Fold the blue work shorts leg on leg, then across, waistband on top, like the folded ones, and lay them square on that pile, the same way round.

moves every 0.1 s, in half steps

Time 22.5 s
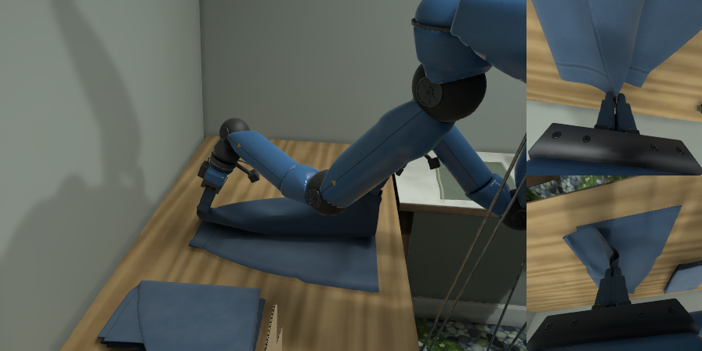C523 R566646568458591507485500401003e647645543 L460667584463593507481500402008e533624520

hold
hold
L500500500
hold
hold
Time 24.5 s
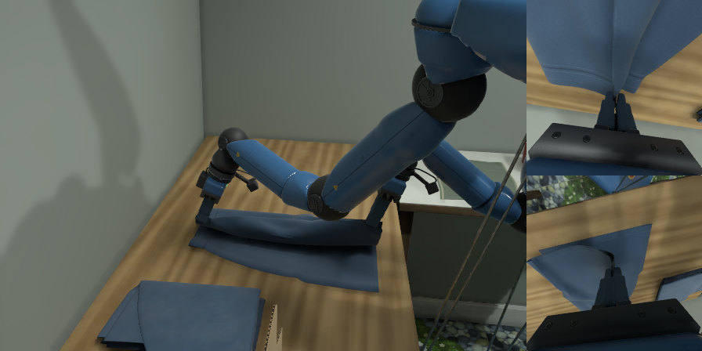C523 R563660549466594494485488402003e651645540 L459672580463593506485500401008e534625518

R495532463491500495500 L499512493501496502500
R495532465491498495500 L499512493
R495532465491498495500 L499512493500498500500
R495534465491498495500 L499512493500498500500
R495534468491498495500 L499512493500498500500
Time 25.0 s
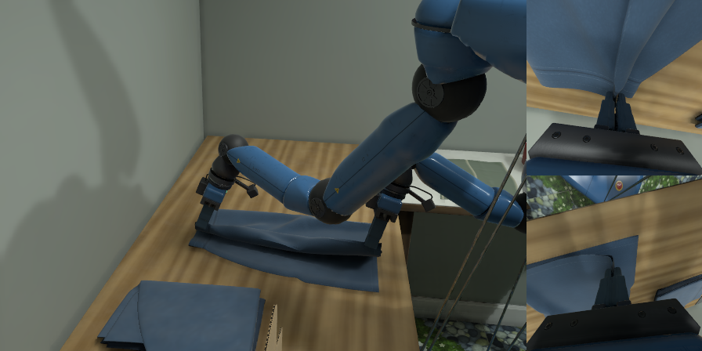C523 R562669539471594485485480403003e652645540 L459676578463593505487500401008e535627516

R496532470492498493500 L498512494500498500500
R496530473493498495500 L498510494500498500500
R496528473493498495500 L499510496
R497526474495500494500 L499510496500498500500
R498522476496500495500 L499508496
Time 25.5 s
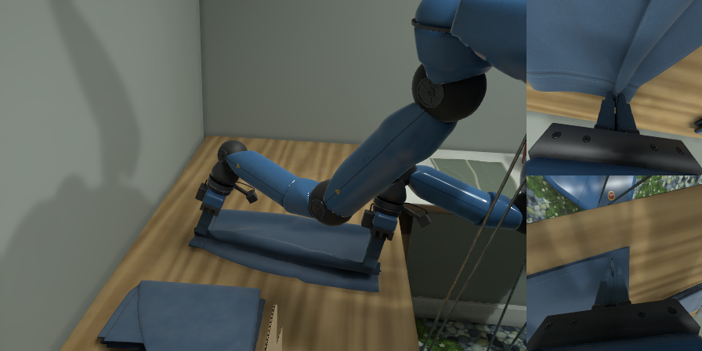C523 R561678532476595479485476404003e651645539 L459679577463593504489500401008e535627515

R498518478496498495500 L499506496500498500500
R499516483 L500506497
R500510490
R500502497499500498500
R502500499
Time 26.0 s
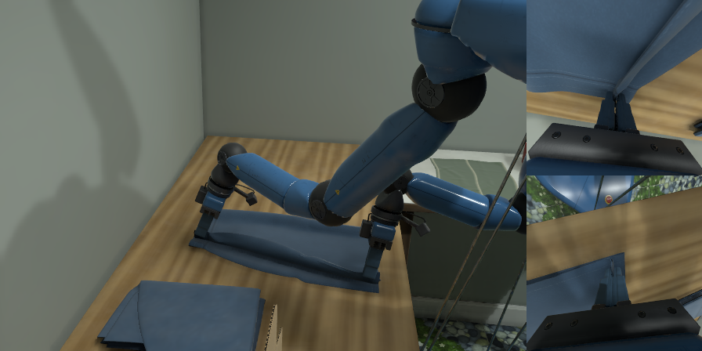C523 R560681528479595478486474404003e650645539 L459681576463593504490500400008e535627515

hold
hold
hold
R500498497500500500540 L499500496500500500537
R499498493500500500540 L499500493
R500498490500500500540 L500498490
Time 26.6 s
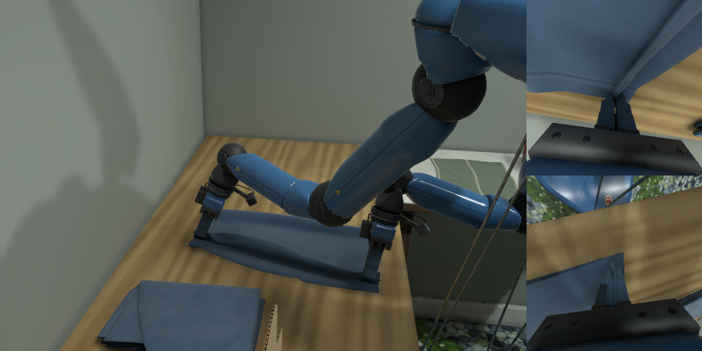C523 R560681527479595478486474404003e650645539 L458681576463593504490500401008e535628515

R500498487500500500540 L497496487
R499498486499500498540 L497496484
R497496484499500498531 L499498486
R497496484 L499496486
R497496487 L499496486
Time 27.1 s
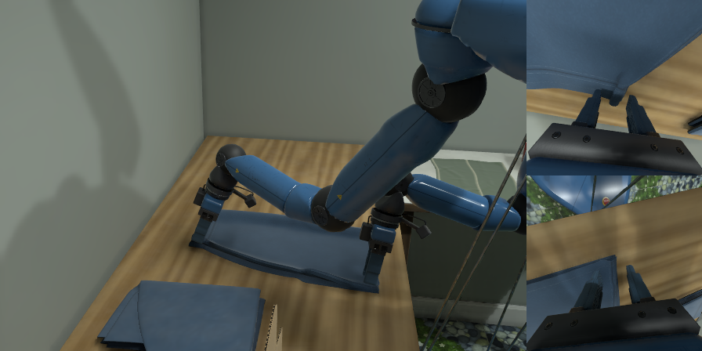C523 R560681523479595477485474405043e649645539 L458680572463593504490500400045e536629512

R497494487 L499494486
R499492486 L497494487
L498496491
hold
hold
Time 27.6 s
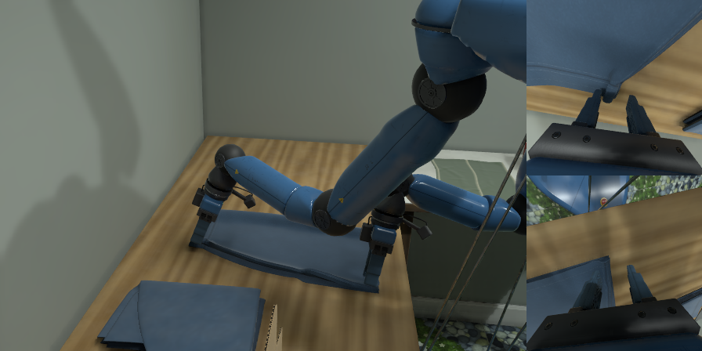C523 R559679521479595477485474405045e648645538 L457679569463593504490500400045e536630511

hold
R500486500500500503515 L502478499500500500515
R500470500501500504500 L503456495
R500462503501500504500 L505448493
R500462503501500504500 L505452493
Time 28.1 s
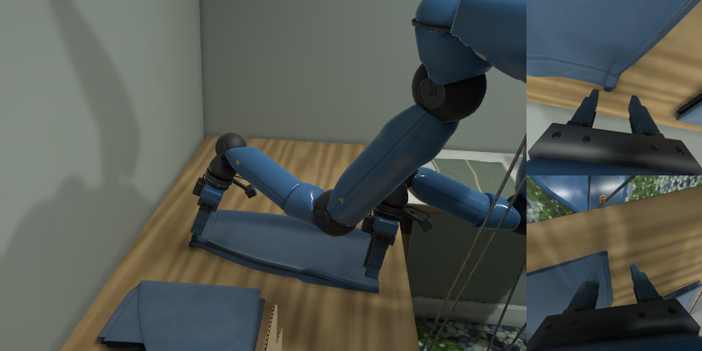C523 R559673521476595478486474404060e648645538 L458670568463593504490501401059e536630510

R500464503502500506500 L503462497498504501500
R498466504502498506500 L503476500498510501500
R498474507502498506500 L507484502498518501500
R500484510504496505500 L508488504498522501500
R501488514505494503500 L509490505500524500500
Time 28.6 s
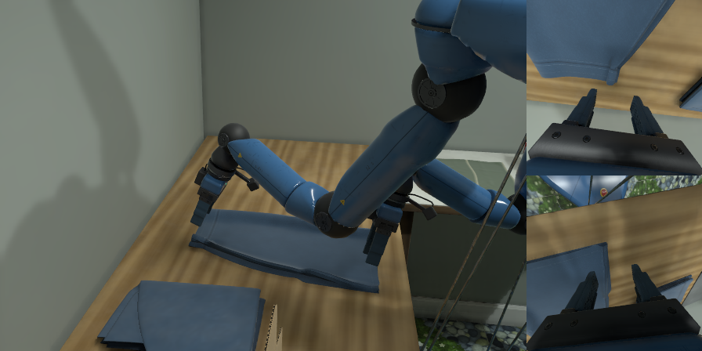C523 R559666523472594479489476404060e648645538 L460665568463592508478499402060e537631510

R498488520507492505500 L511490504500526500500
R496490527509490505500 L511488504498528501500
R497492531509490505500 L511488507498528501500
R496492539508490504500 L515488509497528500500
R496492547508490504500 L518490509497530500500
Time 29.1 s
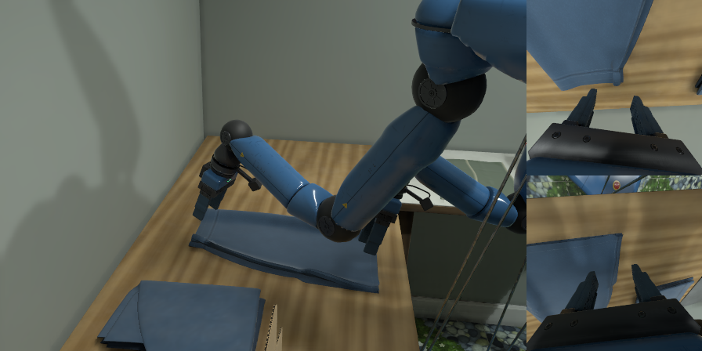C523 R558663532470594484500483401060e647645539 L463661570466592517451497413060e538632508

R496492552509490505500 L518490509498530501500
R494492556509490505500 L518490509498530501500
R493492562509490505500 L520490512498532501500
R492494566511488507500 L521490514498532501500
R491494569512488506500 L524490517498534501500
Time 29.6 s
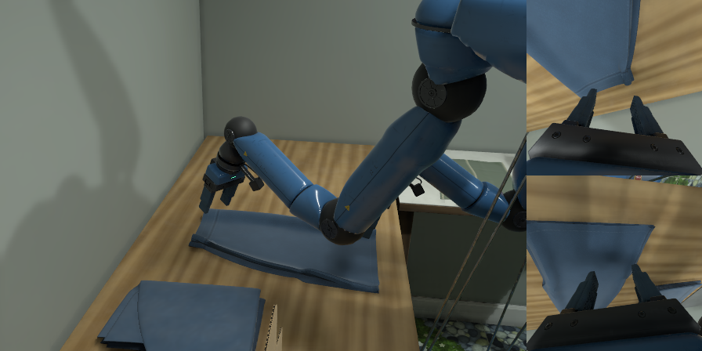C523 R556662549466593489511493401060e645645541 L469659573471592525427495432060e539633507

R492494573512490506500 L527490517498534501500
R492496576509490505500 L527490517500534500500
R492496576509488505500 L528492519500534500500
R491494574512488506500 L531492519498534501500
R492494573512490506500 L532492520498534501500
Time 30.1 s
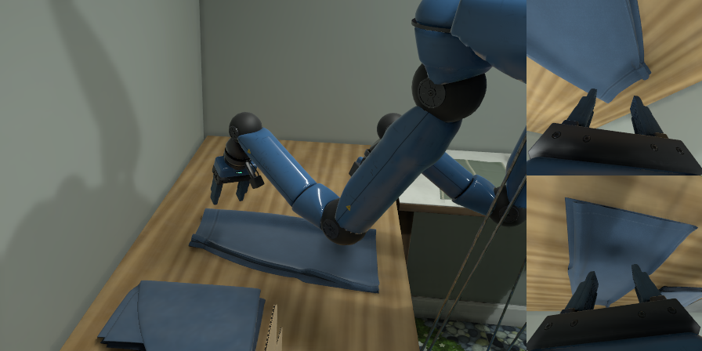C523 R554660570462592494523503403060e642644546 L477656579480592532409494460060e540634507

R493492570511490507500 L533494522498534501500
R492492566511488507500 L534494524498534501500
R493492562508488504500 L536494525497534500500
R494492559504490499500 L537494527497534500500
R495494558503490497500 L538494528498532501500
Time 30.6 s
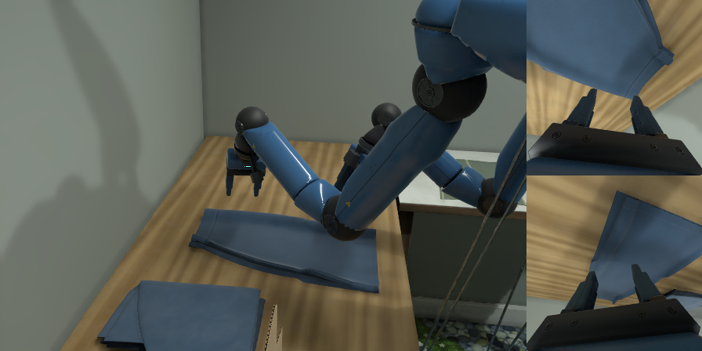C523 R552658588460591496533510406060e636642552 L487655586490593535401492492060e541633510

R494494556503490497500 L538496528498532501500
R494492556503490497500 L539496530498534501500
R496492555500490497500 L541496531498534501500
R497494554500490497500 L539496533500532500500
R497494554502492496500 L540496534500530500500
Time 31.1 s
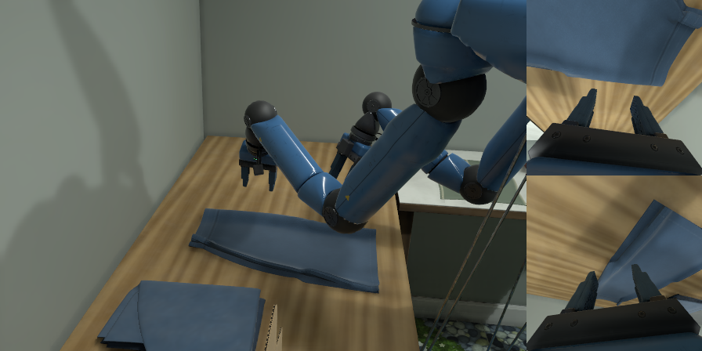C523 R550657602462592493542510410060e629638562 L496654594499593536402491520060e542631514

R496494552502492496500 L542498533498530501500
R495492551502492499500 L540498534498530501500
R495492548502492499500 L540496534498530501500
R496494549500492497500 L540496534498528501500
R496494547500492497500 L540498534498526501500
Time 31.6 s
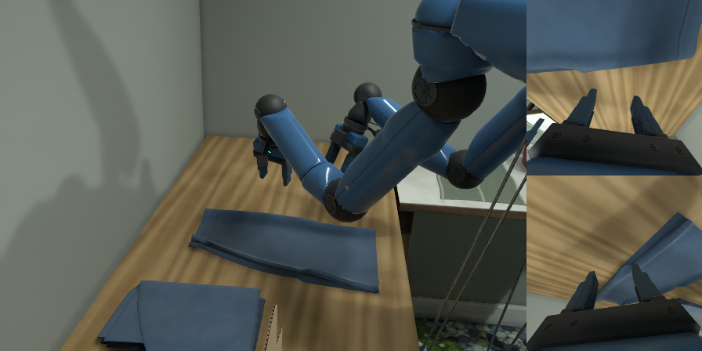C523 R549655616466593491549509413060e623632572 L508653603508594533412491547060e543628521

R497494544502492499500 L539498535500526500500
R497496541502492499500 L539498535500526500500
R497496541503492497500 L536498532498524501500
R496494539503494497500 L536500532498522501500
R496494537502494499500 L534498532500522500500
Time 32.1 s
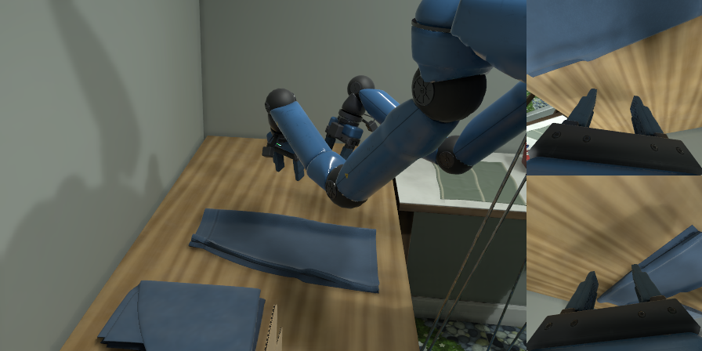C523 R548654629468594489556509418060e619626580 L519653614515594529427491568060e545623528

R498496535500494497500 L532498530500520500500
R498496532500494497500 L531498529498518501500
R497496528502494499500 L530500527498518501500
R499496524 L523500522500516500500
R500496513500498500500 L514498514
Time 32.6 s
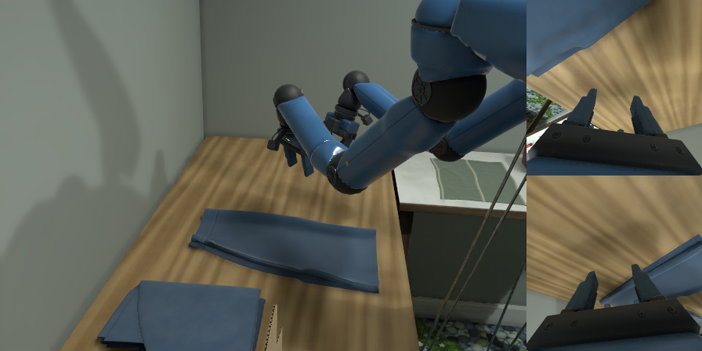C523 R547653637470595488560509421060e616620586 L527653621519595525440491579060e546618535

R500498503
hold
hold
hold
hold
B502497506
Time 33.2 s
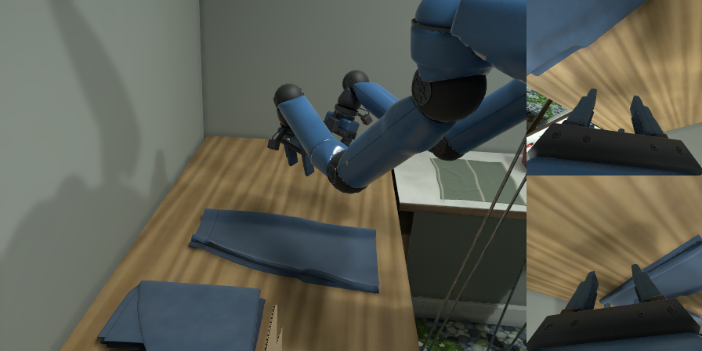C523 R547653637470595488561509421060e616619587 L527653621519595526439491579060e546618535

B506492516
B510487528
B514482538
B518477548
B521473557
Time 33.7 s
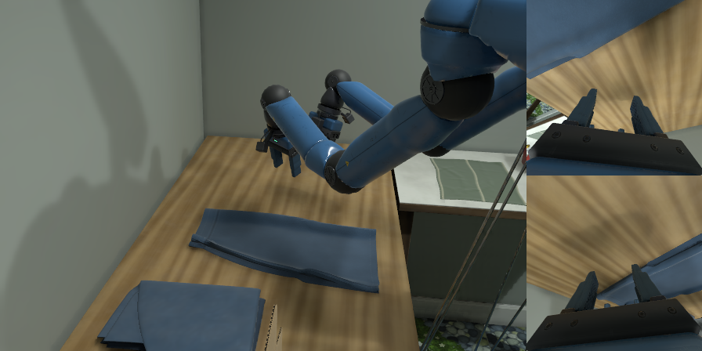C523 R533653636472595484570509429060e607619594 L515653618516595528430491571060e544618535

B524470565
B526467570
B528466574
B529465576
B529465576
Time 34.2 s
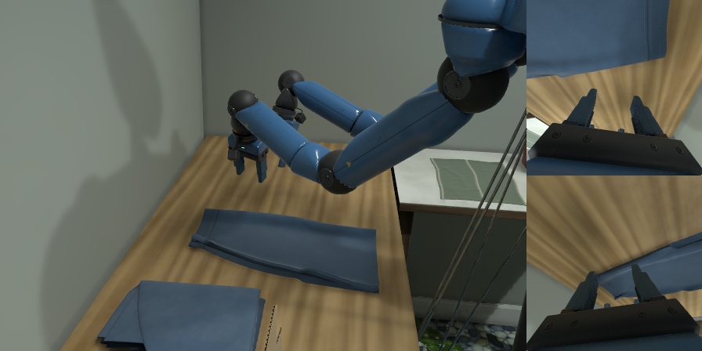C523 R502653628477595477586509450060e584619608 L489653606508595531414491550060e539618534

B528465575
B527467573
B525469568
B523472561
B520475552
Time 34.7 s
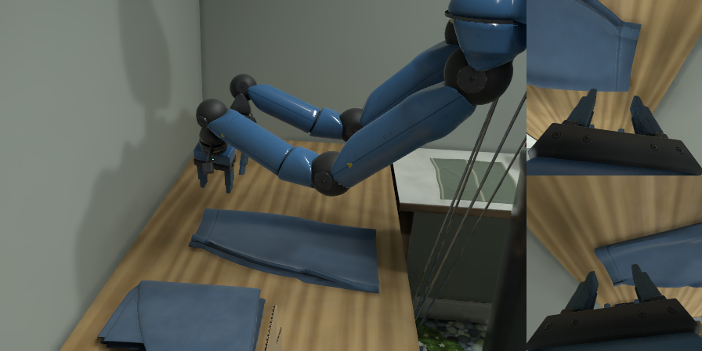C523 R474653612484595472596508475060e559619615 L467653588500595532404491525060e535618531

B516480543
B511485534
B507490522
B504495510
hold
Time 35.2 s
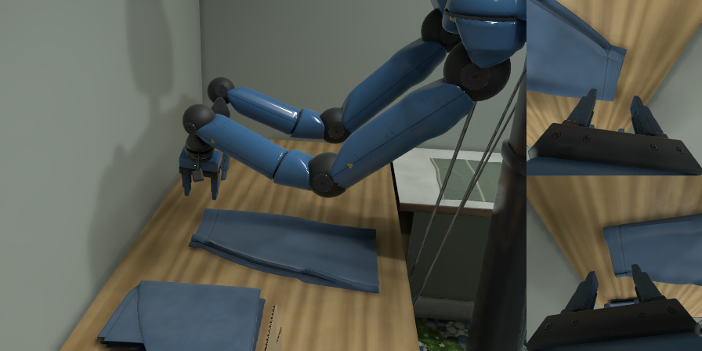C523 R464653604488595471599508486060e548619616 L460653578496595532401491514060e534618530

hold
hold
hold
R500502500 L500502500
R500512500e500512500 L500512500e500512500
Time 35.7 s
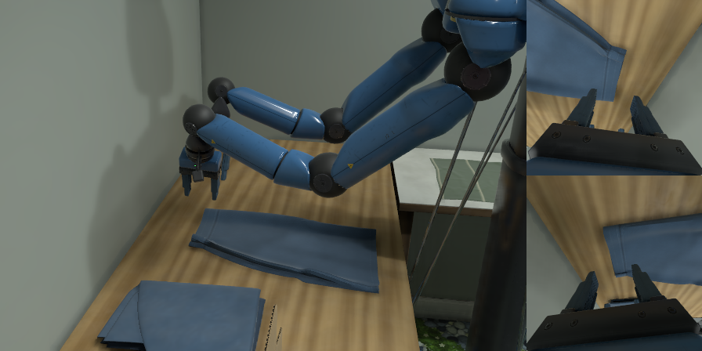C523 R464654604487595471599509485060e548619616 L460654578496595532401491514060e534618530

R500528500e500530500 L500528500e500530500
R500542500e500542500 L500542500e500542500
R500548500e502544499 L500548500e502544499
R500548500e503542500 L500548500e502542499
R500540500e500540500 L500540500e500540500
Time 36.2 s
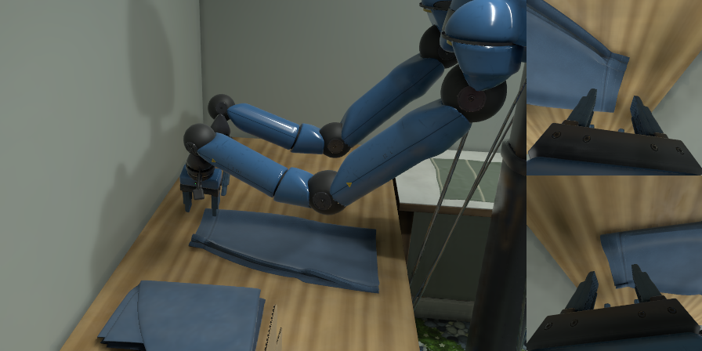C523 R464666604487595471599508485060e548630616 L460666578496595532401491514060e534628530

R502526499e497536500 L502526499e498538501
hold
hold
hold
hold
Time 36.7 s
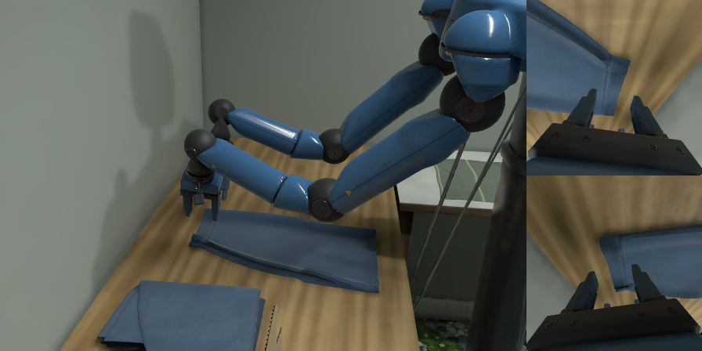C523 R464668604487595471599509485060e548634616 L460668578496595532401491514060e534633530

hold
R497506503499500498492 L498504504500500497492
R495510504499500496500 L497510505499500496500
R495512504501500494500 L494512505499500496500
R495514504501500494500 L494514505499500496500
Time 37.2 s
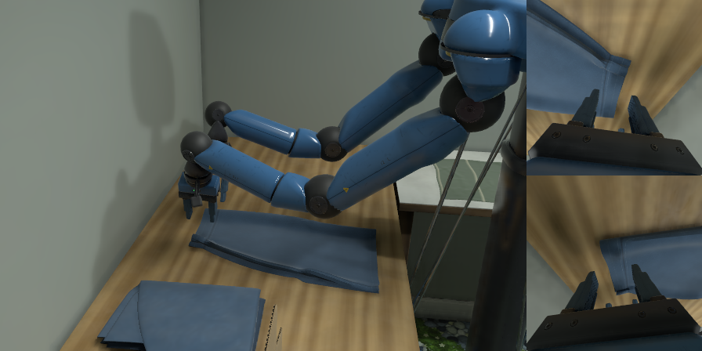C523 R463670604490595470599506485060e547633616 L459670579499595531401494514052e532631531

R495516504499500496500 L495516504499500496500
R495518504498500494500 L497518505499500493500
R495520504499500493500 L495518507499500493500
R494520502499500493500 L495520504499500493500
R496520501499502493500 L497520503499500493500
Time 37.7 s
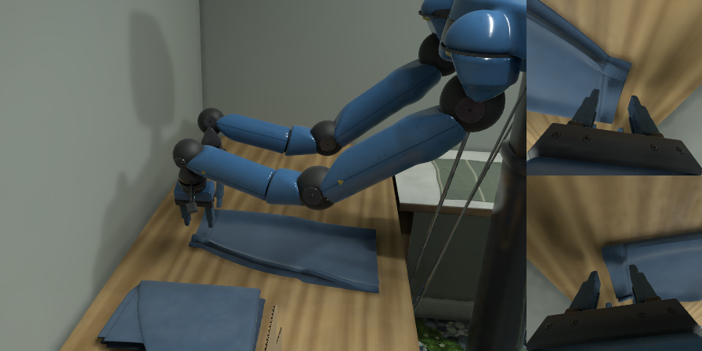C523 R461676605497595469599499485052e543629617 L458676581506595531401501515052e529627532

R498520501499502493500 L498520501499500493500
R498520501501500494500 L500520500498500494500
R501520502499500496500 L500522500499500496500
R502520499499500496500 L500520500499500496500
R500520500 L500518500
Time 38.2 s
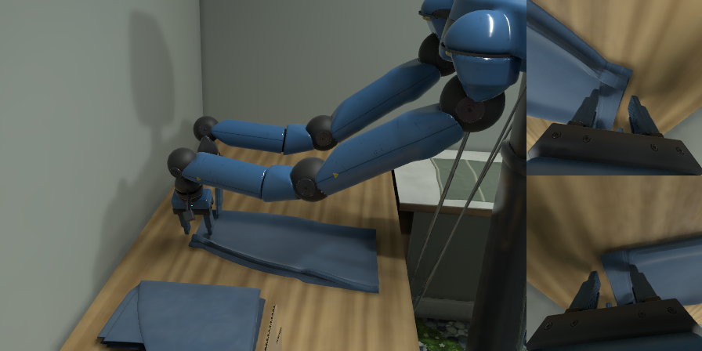C523 R461682605502595469599493485052e540625617 L457682581511595530401507515052e525622533

R500518500500500497500 L500518500500500497500
R500516500 L502518499
R500514500499500498500 L500514500499500498500
R502512499 L501512502499500498500
R500506500 L500506500
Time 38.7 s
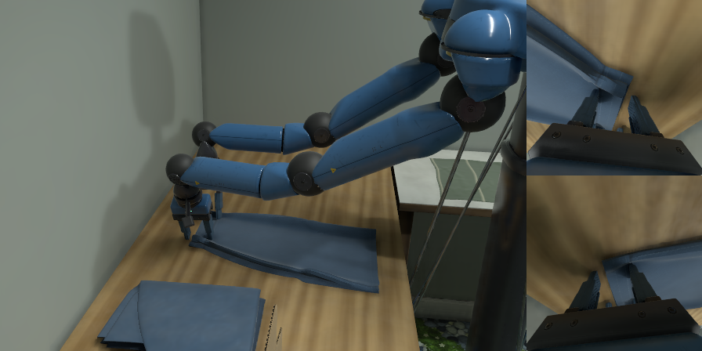C523 R461685605503595468599492485052e539623617 L458685581513595529401509515052e524619534

L502506499
R500506500
hold
R502506499502500499488 L500506500500500500488
R504506499 L503506500499500498500
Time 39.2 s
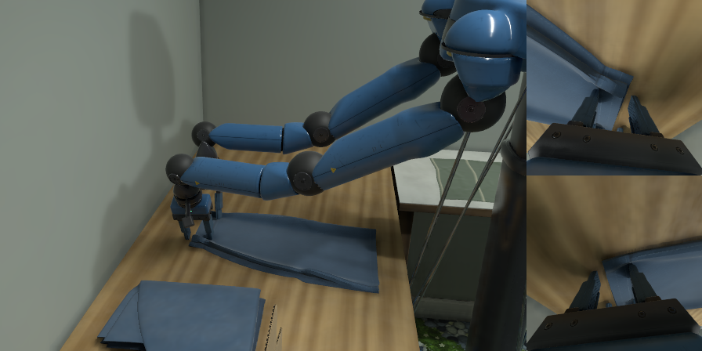C523 R461685605504595469598491485052e538623617 L458685581513595529401509515052e523619534

R507506499499500498500 L507506499
R507506499 L509508498500500497500
R507506499500500497500 L507506499
hold
R502506499
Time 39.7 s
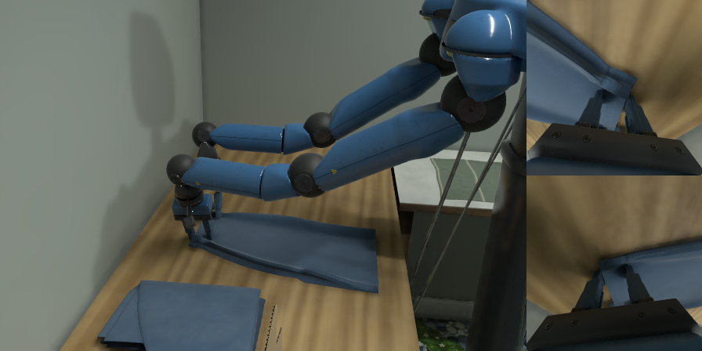C523 R463685605505595468598490485040e539623617 L459685581514595529402510515040e524620534

hold
hold
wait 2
R504506499499500498490 L504508499499500498490
R507506499497500497490 L507508499499500496490
R509506498499500496490 L510508500499500496490
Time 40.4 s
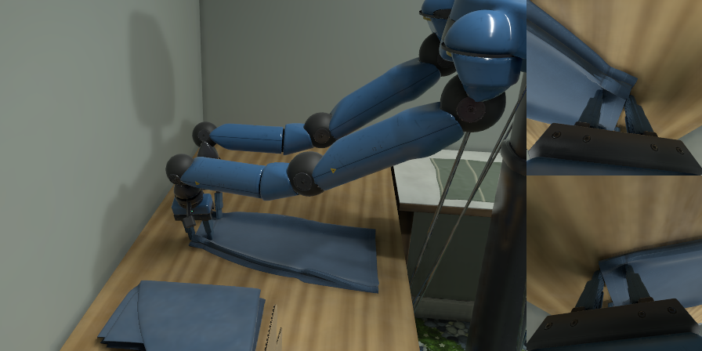C523 R463685605506594468598489485040e539623617 L459685580515595529402511514040e524619534

R509506498 L512508498499500496500
R507506499500500497493 L507508499499500498497
hold
hold
hold
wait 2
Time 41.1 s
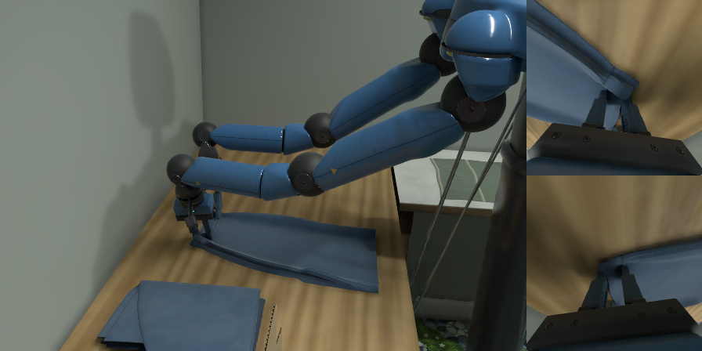C523 R464685605508594468598487485027e539623617 L460685580517594528402513514028e524619534

R503506500500500500490 L504508499500500500490
R504506499 L506508498
R507506499 L507508499
R509506498 L509506498
R507506499
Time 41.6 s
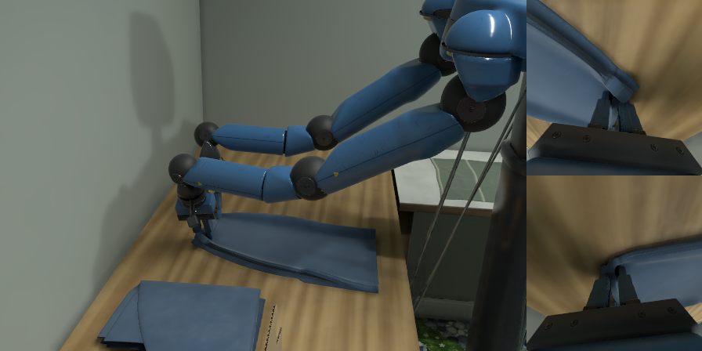C523 R465685605507594468598487485018e540625617 L462685580517594529402513515019e525621533

L502508499500500500497
hold
hold
L500508500500500500491
hold
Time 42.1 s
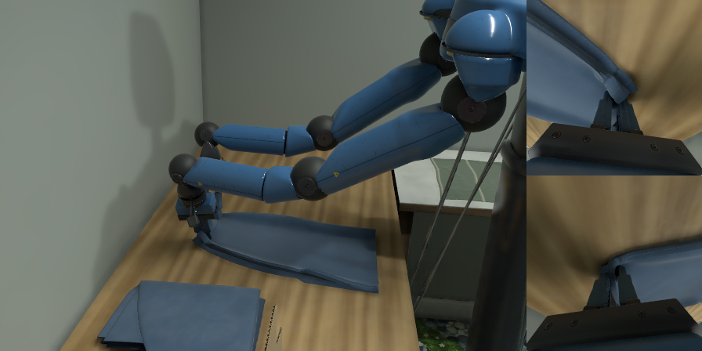C523 R465685605507594467598487485018e540625617 L462685580517594529402513515014e525622533

L499510498500500500504
hold
hold
R501508502500500500495 L500510500498500501495
L502510499498500501495
R503506500 L503508497500500500495
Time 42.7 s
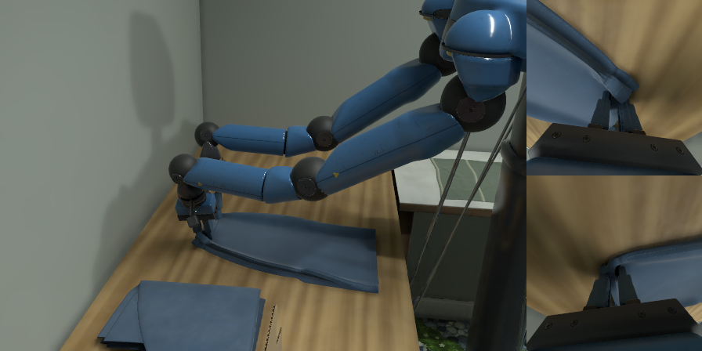C523 R465685605507594467598487485018e541626617 L462685580517594529402513515015e525622533

L502508499
R501508502502500499495 L499510498500500500495
hold
R500508500500500500497
hold
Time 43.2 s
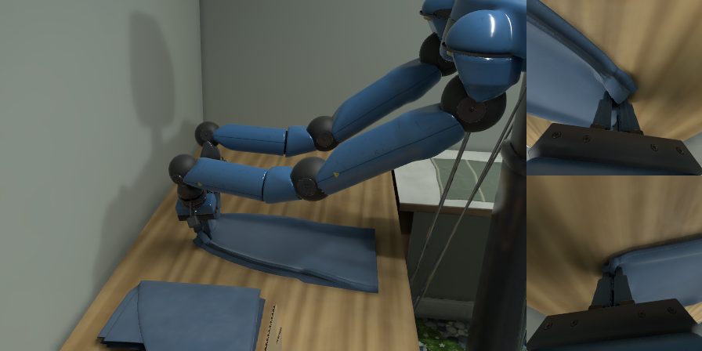C523 R466685604507594467598488485009e541626617 L462685580517594529402513515015e525622533

R501510502502500499497
hold
L500510500498500501495
hold
R501510502500500500497
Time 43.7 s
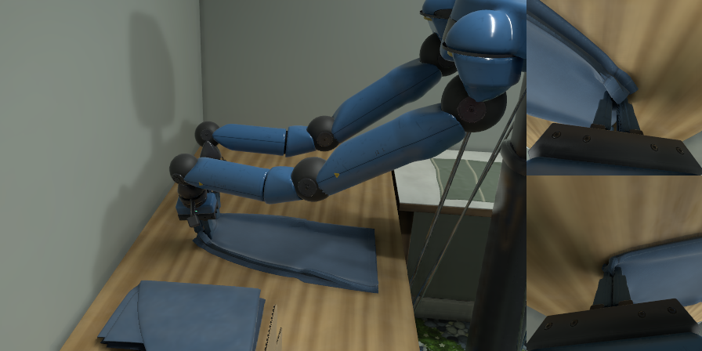C523 R466685604507594468598487485004e541626617 L462685580517594529402513515014e526622533

L502510499
R501510502
L502508499
R501510502
R501510502502500499504
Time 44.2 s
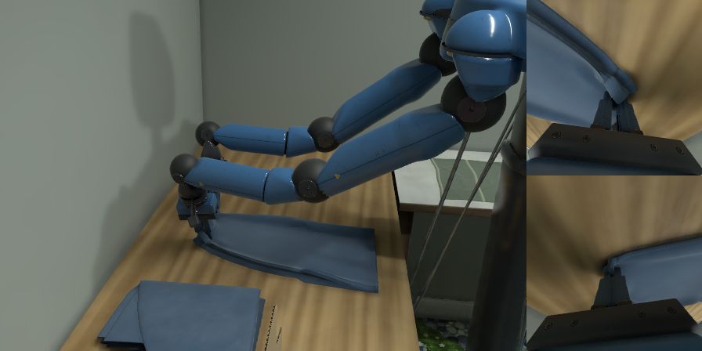C523 R466685604507594467598488485004e541626617 L462685580516594529402512515014e526623533

L503508497
R501510502
L502508499499500498504
hold
hold
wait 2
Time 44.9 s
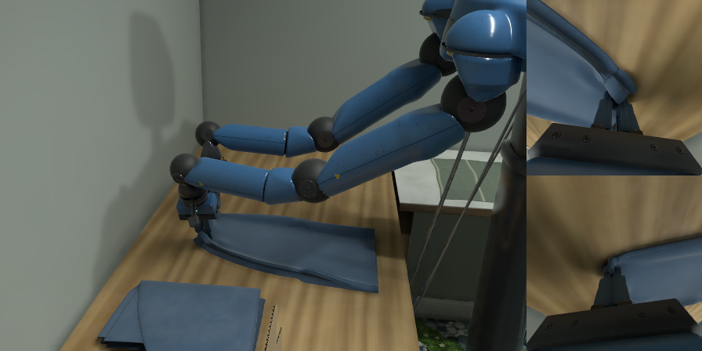C523 R466685604507594467598487485004e541626617 L462685580517594529402513515014e526623533

hold
hold
R504502502501500502500 L502502499501498502500
R504494502501500504500 L503494497501498504500
R506488501502500506500 L506486498499500506500
R507480499501500507500 L507480499501500507500
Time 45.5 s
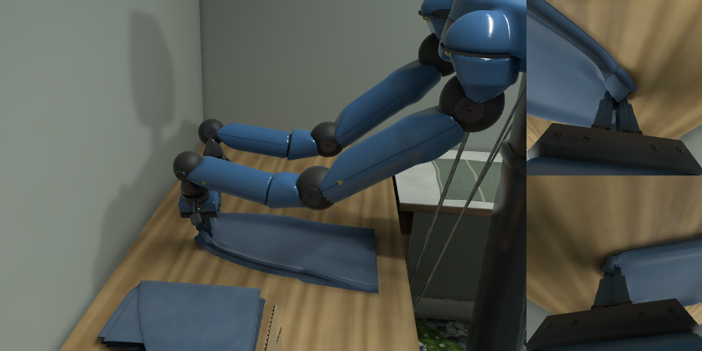C523 R467683604504595468598491485004e544630617 L463682580513595529402509515013e529627532

R510476500502500509500 L509476498500500510500
R512472498503500510500 L510474497502500512500
R513474497502500512500 L513474497503500510500
R513476497500500510500 L513476497502500509500
R513478500502500509500 L514478499500500510500
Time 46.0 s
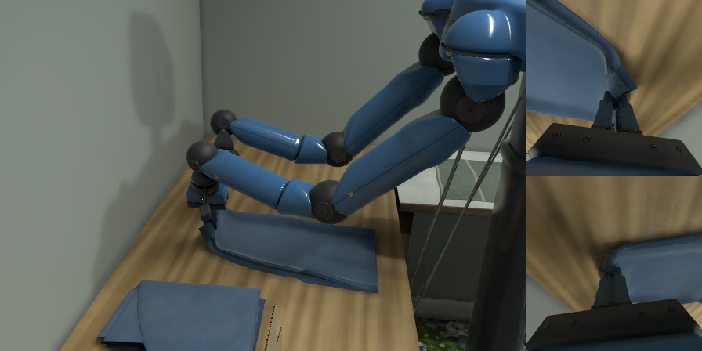C523 R470675604494595470599501485004e551636616 L466676579503595531401499515013e536634530

R514482499502500509500 L514480499500500510500
R514484499501500507500 L513484497501500507500
R512486498501500507500 L512486498502500506500
R507494499 L507492499
hold
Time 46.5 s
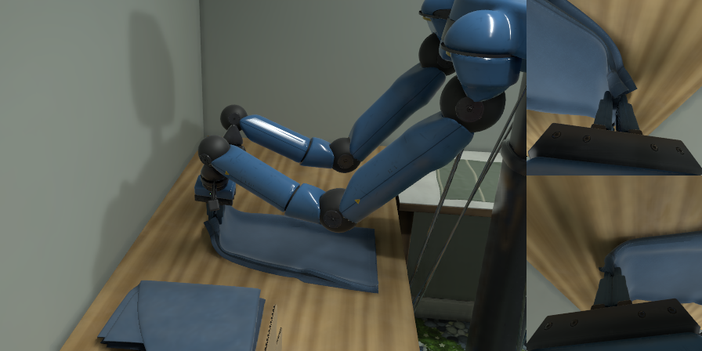C523 R473672604488595470599507485004e555641615 L469672579498595532401493514013e540639529

R500500500
hold
R502498499500500500492 L502498499498500501492
R507488499501500504500 L506488498499500506500
R512480498502500509500 L513480497502500509500
